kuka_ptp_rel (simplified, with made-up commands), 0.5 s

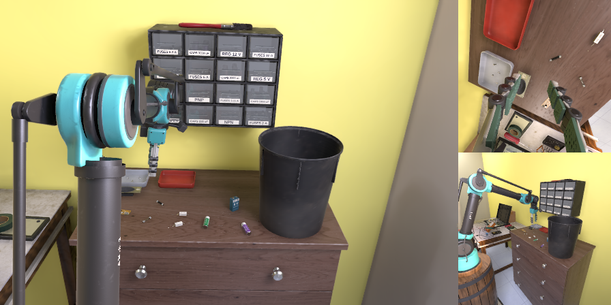R joints 9 22 106 10 80 77, 896 -101 134, 20 15 -97, -98 -5 -21, 49. Camera -183 -174 680, 90 -14 -42, -14 -99 4

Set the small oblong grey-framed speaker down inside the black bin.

PTP_REL {A1 -3.77, A2 9.45, A3 4.86, A4 0.46, A5 4.66, A6 10.47}
